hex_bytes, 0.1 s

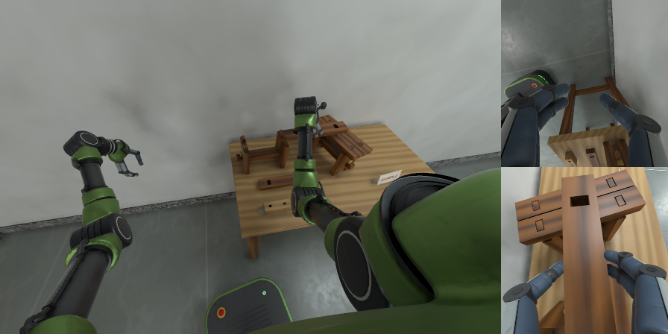R 310 553 678, 56 82 13, 21 1 -98, 53, tips 0 -34 145, 12 35 146, -12 35 146. L -528 635 509, 15 99 2, 14 -4 99, 44, tips 0 31 146, 12 -29 147, -12 -31 147. Base. Camera 1578, 0 78 63, 100 1 0

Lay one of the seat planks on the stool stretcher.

7F47F77F7800800800B25800800800800800800800800800811802809800800800A6F80080080080080080080080080087C8DE801
